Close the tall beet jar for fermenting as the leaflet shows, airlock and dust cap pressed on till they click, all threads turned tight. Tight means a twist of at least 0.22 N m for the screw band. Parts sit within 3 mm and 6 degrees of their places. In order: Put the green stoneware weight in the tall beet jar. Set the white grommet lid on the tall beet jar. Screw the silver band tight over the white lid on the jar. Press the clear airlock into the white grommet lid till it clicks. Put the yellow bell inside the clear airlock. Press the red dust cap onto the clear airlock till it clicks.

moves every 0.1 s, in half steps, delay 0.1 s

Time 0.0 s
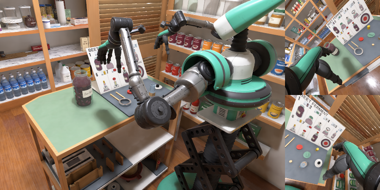C531 R533588537500600500441500581096t515488623i521606624m504606625r487607622l472604602e623556556 L472582451500600500558500419096t515512623i521394624m504394625r487393622l472396602e514591377

hold
B501503503
B502510511
B504519522
B506529532
B508539542
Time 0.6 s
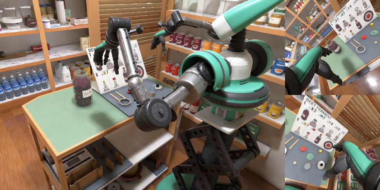C531 R525588532499600499438500578096t515488623i521606624m504606625r487607622l472604602e616556555 L468581443499600500562501421096t515512623i521394624m504394625r487393622l472396602e513591372

B510546551
B511552559
B511557564
B511561567
B511562569
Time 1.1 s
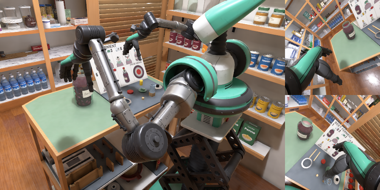C531 R481588495500600499421500562096t515488623i521606624m504606625r487607622l472604602e563556537 L447582395500600500578500438096t515512623i521394624m504394625r487393622l472396602e507591334

R501498496 L501500496 B511562569
B511560566
B511557562
B510551557
B509544549
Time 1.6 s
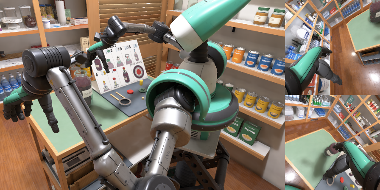C531 R450588451500600500410500543096t515488623i521606624m504606625r487607622l472604602e525556513 L438582345500600501590500456096t515512623i521394624m504394625r487393622l472396602e510591304

B508536540
B506527530
B504517519
B502507508
hold
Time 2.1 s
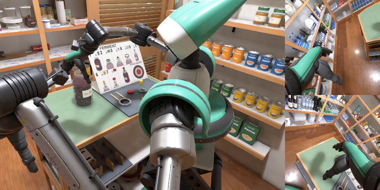C531 R438588424500600500405500532096t515488623i521606624m504606625r487607622l472604602e501556492 L438582319500600501594501467096t515512623i521394624m504394625r487393622l472396602e515591283

hold
Rm500499500
Ri498500500m500485500r500492501l500499501
Ri496500500m500453485r500462496l502480507
Ri495500500m501444465r502437471l505448499
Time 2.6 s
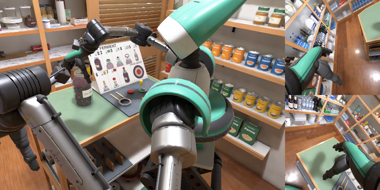C531 R438588425500600500405500532094t515488623i519606624m504588624r487595623l472600604e501556493 L438582319500600500594500467096t515512623i521394624m504394625r487393622l472396602e515591283

Rm502456453r502445450l507437472
Ri498500500m502481463r502471450l505456452
Rr501494474l502485459
Rl500500480
Rr501500498
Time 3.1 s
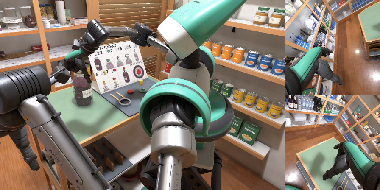C531 R438588426500600499405500532072t515488623i516605624m506544576r490540570l478539563e501556493 L438582320500600500594501467096t515512623i521394624m504394625r487393622l472396602e515591283

Rm500500499l501500498 Lt500501500i500498500
Rr500500498 Lt500507497i500492496m500495498r500498499
Rr500500498 Lt498514492i500486492m500487492r500491495l500495497
Lt500520488i500480487m500484489r500488492l499491494
Lt499518487i500481485m500484488r500480485l498484486
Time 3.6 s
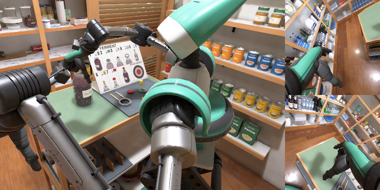C531 R438588426500600500405500532072t515488623i516605624m506544574r490540567l479539560e501556493 L438582320500600500594501467096t514525617i521383619m504383619r487386617l472392600e515591283

Lt500511490i500488489l498484484
Lt501505494i500494493m500491493r500490492
Lt501502497i500497497m500495496r500495496
Ll499495494
Ll499497496
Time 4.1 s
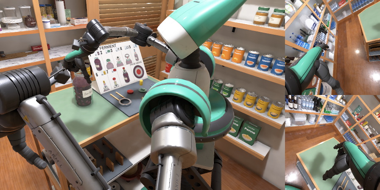C531 R438588426500600500405500532072t515488623i516605624m506544574r490540567l479539560e501556493 L438582320500600500594501467096t515536606i521370607m504370608r487370605l470378587e515591283

Ll499497496e486512505
Le482522507
Le478522509
Le478520509
Le481520508
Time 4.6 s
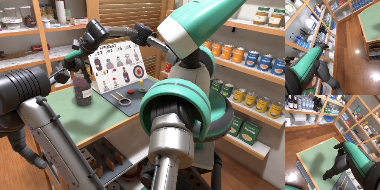C531 R438588426500600500405500532072t515488623i516605624m506544574r490540567l479539560e501556493 L438582320499600500594501467096t515536606i521370607m504370608r487369604l470377585e512595284

Le480522510
Le476520512
R502502504t500503501i500498501 L499502504e479520511
R514508521500506500500t500508501i499492501 L495516516504500498500e488518509
R527516543500516500500t500511501i499489501 L490530533510500497500
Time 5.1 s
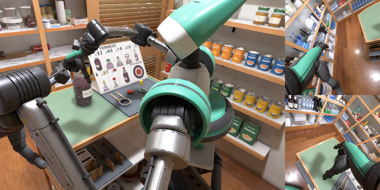C531 R439588427500600500406500534068t515491624i515602625m506544574r490540567l479539560e502557494 L438583321500600502594501467096t515536606i521370607m504370608r487369604l470377585e506601287

R541524564500524500500t500511501i500488501 L485548549514500495500
R549526578500528500500t500512500i500487500 L482558559519498495500
R552530583501534498500t500512500i500487500e549484555 L481568568522498494500
R551530584501538498500t500511500i500488500e556466548 L478570571528498493500
R550528579501538498500t500512500i500488500e553472543 L478568574530498493500e508536516
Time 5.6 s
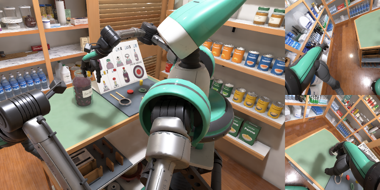C531 R452596447499600500419500558039t515509625i515582625m506544574r490540567l479539560e513555508 L433599338506598519595501468096t515536606i521370607m504370608r487369604l470377585e508608289

R548528575501538498500t500511500i500488500e550480536 L479564580532498492500e502536517
R545526572500538500500t500510500i500488500e548480529 L476556587533498493500
R544526571500540500500t500509500i500495500e548480526 L476550590534498491500
R542526570500540497500t500509500i500495500e547476521 L478542594534498491500
R542524567501538498500t500503499i500494499r500501499e545480520 L481534597537498491500
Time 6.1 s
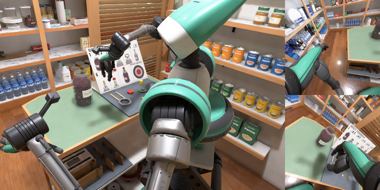C531 R463603464499600499441500581019t515522625i515569626m506544574r490540567l479539560e524551515 L428612359513589544595501469096t515536606i521370607m504370608r487369604l470377585e508613292

R542522567501538498500t501512497i502483496m500500498r500500497l500501498e545482517 L480524598537496491500
R543524566501538498500t500502500i500499500m500499500r500500499l500501500e541494519 L481518601537496491500
R540524566501538498500t501508499i501495499m500500499r500500499l500500499e537506521 L481512604537496491500
R540524566501538498500t499496501i499508502m500500501r500500501l500499501e537506518 L481508604537496491500
R540524566500540500500t499498501e539506518 L481504604537496491500
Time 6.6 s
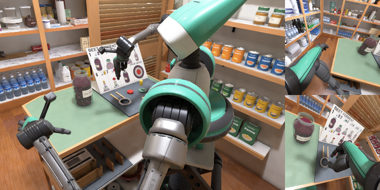C531 R475610484499600500476500597006t516532623i516561624m506543573r490540565l479539559e538549522 L423617390521566573596501472096t515536606i521370607m504370608r487369604l470377585e499618299

R541524564500540500500l500500501e540514520 L484504603536496492500
R541524564501538498500e540522523 L485504605534496491500
R542526567501538498500e541526522 L484504606533498493500
R543526568500538500500 L483504608530498493500
R544526571500538500500 L483504608529496492500
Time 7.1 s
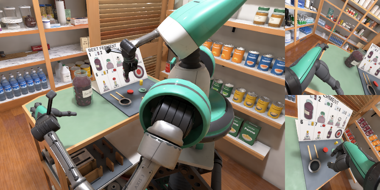C531 R487617501499600499512501599012t515528625i516566625m506544574r490540566l479539560e550556527 L419617418525539589596501473096t515536606i521370607m504370608r487369604l470376585e491631317

R545528572501538498500 L484504606528496493500
R548532575501538498500 L485506605525496494500
R549536578501538498500 L487510606519498495500
R550540579501536498500 L489514607515498497500
R550548579503534500500 L493518608
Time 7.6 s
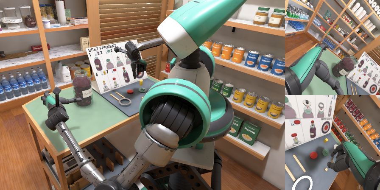C531 R498625520500600499542501591012t515528625i516566625m506544574r490540566l479539560e562566531 L416619444526520595597500474096t515536606i521370607m504370608r487369604l470376585e487638336

R548558575502532501500 L497522603
R541564562500522500500 L501526594
R530564546501510498500 L504532581e491496554
R517558528 L505530562e488492531
R507546513502500501500 L506526542e488490516
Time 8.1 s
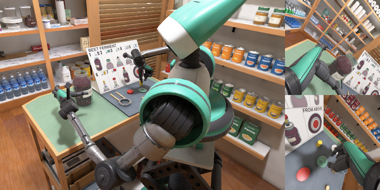C531 R509641536500600500559500581012t515528625i516566625m506544574r490540566l479539560e575577531 L417625469525518595597500474096t515536606i521370607m504370608r487369604l470376585e484639355

R502524504e503512500 L503516520e492494507
hold
L498500499
R498498499
hold
